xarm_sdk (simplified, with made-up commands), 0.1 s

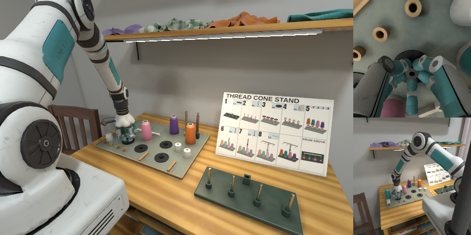R 549 290 26, 0 0 -100, 100 0 0, 16, tips 0 -15 147, 14 -4 147, 10 13 147, -10 14 147, -16 -6 146. Base. Camera 11 -301 490, 80 43 -42, 46 -89 -3
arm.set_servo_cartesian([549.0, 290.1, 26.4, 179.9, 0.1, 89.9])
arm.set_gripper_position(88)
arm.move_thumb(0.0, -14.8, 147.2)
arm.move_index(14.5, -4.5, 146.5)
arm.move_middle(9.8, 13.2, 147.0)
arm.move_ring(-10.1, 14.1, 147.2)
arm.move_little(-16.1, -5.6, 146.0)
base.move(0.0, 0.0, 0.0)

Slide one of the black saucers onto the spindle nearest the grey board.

arm.set_servo_cartesian([547.8, 288.8, 38.2, 179.9, 0.1, 89.9])
arm.set_gripper_position(9)
arm.move_thumb(0.0, -6.9, 143.3)
arm.move_index(5.3, -1.8, 141.3)
arm.move_middle(3.5, 4.5, 141.4)
arm.move_ring(-3.7, 4.3, 141.4)
arm.move_little(-8.1, -2.4, 141.3)
base.move(-0.1, -0.1, 0.0)
